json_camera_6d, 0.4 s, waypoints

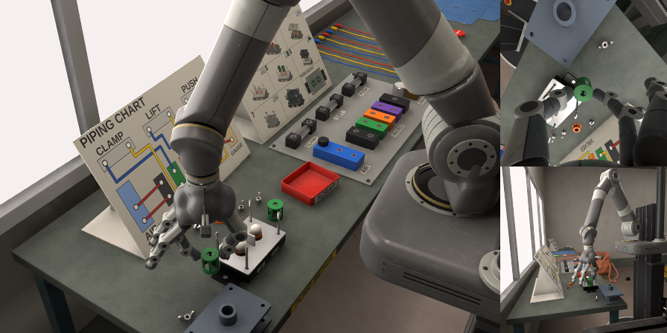R -81 166 1091, 2 80 60, -100 3 -2, 33, tips 0 -30 176, 30 110 167, 0 26 178, -30 111 168. Camera 1671, 0 -80 -60
{"arm": {"position": [-0.081, 0.166, 1.091], "rotation": [0.035, 0.602, -0.797, -0.999, 0.033, -0.019], "gripper": 0.033, "thumb": [0.000, -0.030, 0.176], "index": [0.030, 0.110, 0.167], "middle": [0.000, 0.026, 0.178], "ring": [-0.030, 0.111, 0.168]}}

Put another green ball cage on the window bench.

{"arm": {"position": [-0.096, 0.219, 1.109], "rotation": [0.193, 0.586, -0.787, -0.981, 0.124, -0.149], "gripper": 0.019, "thumb": [0.000, -0.027, 0.175], "index": [0.030, 0.110, 0.167], "middle": [0.000, 0.021, 0.177], "ring": [-0.030, 0.111, 0.168]}}
